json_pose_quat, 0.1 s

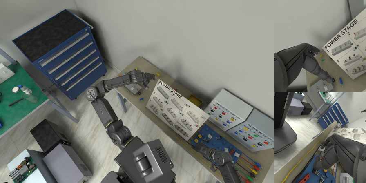R 372 -182 97, 12 2 -99, -19 98 0, 18, tips 14 18 91, 14 60 92, 6 37 62, -8 34 55, -18 33 50. L 448 329 313, 0 0 -100, -100 0 0, 81, tips 13 10 103, 18 -89 104, 3 -90 105, -11 -90 102, -24 -88 86. Base. Camera 46 -31 1211, 30 37 -88, 70 -71 -7
{"right": {"position": [0.372, -0.182, 0.097], "rotation": [0.059, -0.093, 0.994, 0.005], "gripper": 0.018, "thumb": [0.014, 0.018, 0.091], "index": [0.014, 0.060, 0.092], "middle": [0.006, 0.037, 0.062], "ring": [-0.008, 0.034, 0.055], "little": [-0.018, 0.033, 0.050]}, "left": {"position": [0.448, 0.329, 0.313], "rotation": [0.001, 0.707, -0.707, -0.001], "gripper": 0.081, "thumb": [0.013, 0.010, 0.103], "index": [0.018, -0.089, 0.104], "middle": [0.003, -0.090, 0.105], "ring": [-0.011, -0.090, 0.102], "little": [-0.024, -0.088, 0.086]}, "base": [0.000, 0.000, 0.000]}

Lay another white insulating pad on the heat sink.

{"right": {"rotation": [0.059, -0.093, 0.994, 0.004]}, "left": {"rotation": [0.002, 0.707, -0.707, 0.000]}, "base": [0.001, -0.025, 0.005]}
